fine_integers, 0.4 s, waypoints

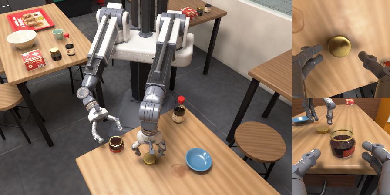R 655 -15 41, 64 72 -26, 75 -67 0, 80, tips 0 -49 145, 12 47 146, -12 49 147. L 719 170 53, 0 0 -100, 26 -97 0, 69, tips 0 42 145, 12 -43 147, -12 -43 147. Camera 1202 253 833, -71 -14 -69, -20 98 1
65516,-1547,4051,-19693,-8853,-15175,8000,0,-4910,14547,1152,4742,14647,-1151,4859,14679,71919,16996,5328,-31136,-4074,-66,6861,0,4231,14526,1151,-4348,14681,-1152,-4333,14680

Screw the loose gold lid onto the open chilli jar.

68329,1688,2851,-19723,-8930,-15188,6911,0,-4590,14547,1151,3934,14645,-1152,4064,14678,71877,17203,2128,-31137,-4071,-71,5390,0,3478,14527,1151,-3528,14681,-1151,-3513,14680
